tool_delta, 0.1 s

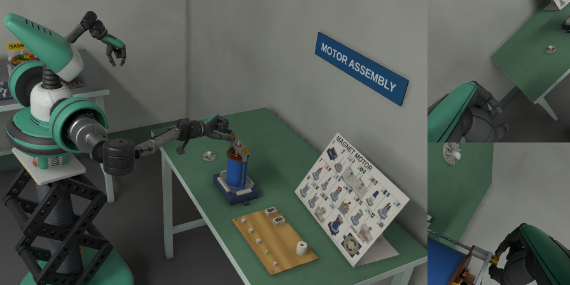R 100 930 1496, 94 33 -5, 5 0 100, 8, tips 15 30 124, 15 63 125, 7 44 71, -10 40 62, -21 39 56. L -402 822 1907, -1 100 0, -97 -1 -26, 8, tips 15 -31 124, 15 -63 126, 7 -44 74, -10 -40 66, -22 -39 59. Base. Camera 1161, 2 54 84, 100 -3 0

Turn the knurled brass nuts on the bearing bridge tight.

R500500500501500500492t506539480i509461478m500500498r500500498l500500498 L500500500500500500499t500500500i500501499m500500500r500500500l500500499 B500500500
